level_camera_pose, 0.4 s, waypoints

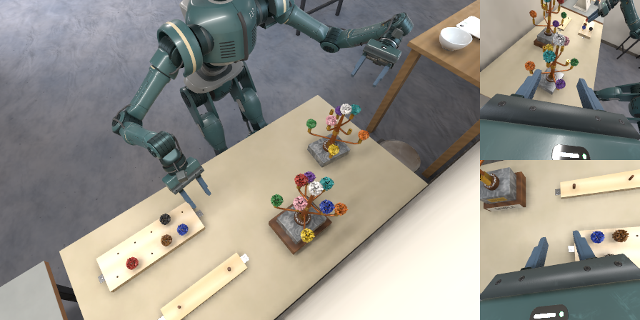R -145 794 360, 42 81 -40, -71 2 -70, 50. L 411 674 747, -56 49 -67, -77 -1 64, 70. Base. Camera 945, -2 85 53, 100 3 0
R464699340542581460429502430050 L603669437444549433423499564070 B500500500

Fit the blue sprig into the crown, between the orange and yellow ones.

R445710327532584456419500442051
